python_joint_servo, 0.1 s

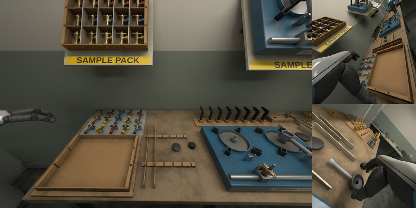R joints 94 97 -85 84 55 -80 84, 380 -735 52, 0 0 -100, -2 -100 0, 74, tips 15 2 125, 21 91 125, 4 91 125. L joints 123 105 -88 117 124 -66 -35, 410 384 186, 18 -19 -96, -65 72 -26, 96, tips 16 36 106, 21 -130 107, 4 -130 108. Torso joints 186. Base. Head 0 33. Camera 211 0 439, 84 0 -54, 0 -100 0
right.servo_j([1.644, 1.684, -1.476, 1.469, 0.957, -1.396, 1.462])
right.gripper.move(0.074)
right.move_thumb(0.015, 0.002, 0.125)
right.move_index(0.021, 0.091, 0.125)
right.move_middle(0.004, 0.091, 0.125)
left.servo_j([2.142, 1.831, -1.532, 2.051, 2.170, -1.156, -0.619])
left.gripper.move(0.096)
left.move_thumb(0.016, 0.036, 0.106)
left.move_index(0.021, -0.130, 0.107)
left.move_middle(0.004, -0.130, 0.108)
torso.move(0.186)
base.move(0.000, 0.000, 0.000)
head.move(0.000, 0.571)

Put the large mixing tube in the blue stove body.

right.servo_j([1.640, 1.684, -1.480, 1.468, 0.957, -1.389, 1.465])
right.gripper.move(0.068)
right.move_thumb(0.015, 0.006, 0.125)
right.move_index(0.021, 0.086, 0.125)
right.move_middle(0.004, 0.086, 0.125)
left.move_thumb(0.015, 0.036, 0.107)
left.move_index(0.021, -0.129, 0.107)
head.move(-0.002, 0.572)
